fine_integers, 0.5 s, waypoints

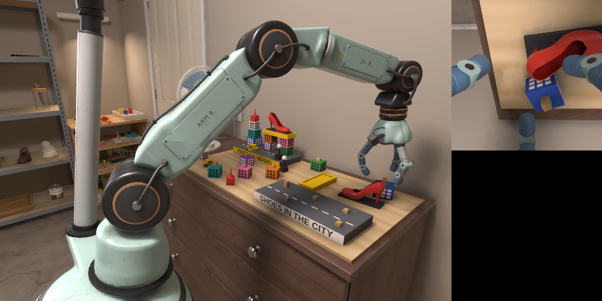R 561 -220 997, 8 -2 -100, 53 85 2, 74, tips 0 -45 147, 39 23 146, -39 23 146. Base. Camera -187 -481 1275, 58 76 -30, 79 -61 -1
56057,-22014,99707,8409,29391,-21,7417,0,-4525,14665,3883,2267,14633,-3887,2278,14633,0,0,0

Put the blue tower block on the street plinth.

63806,-18775,96434,9766,28699,101,7393,0,-4472,14678,3923,2278,14669,-3924,2282,14669,2,9,0
